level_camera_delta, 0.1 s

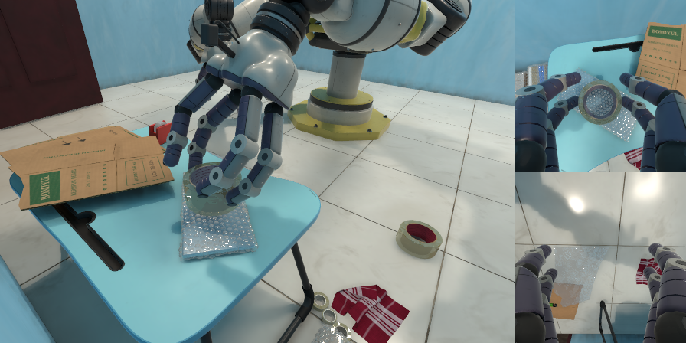R -130 349 1090, 0 100 0, 81 0 -58, 202, tips 29 -117 235, 29 116 235, -29 116 235, -29 -116 235. L -83 240 378, -46 80 -40, -66 0 75, 80, tips 29 53 235, 29 -53 235, -29 -60 235, -29 60 235. Camera 586, 2 53 85, 100 -3 0

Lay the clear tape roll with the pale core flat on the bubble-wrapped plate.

R500500500 L500503501500500500501t500500500i500500500m500553485r500447485
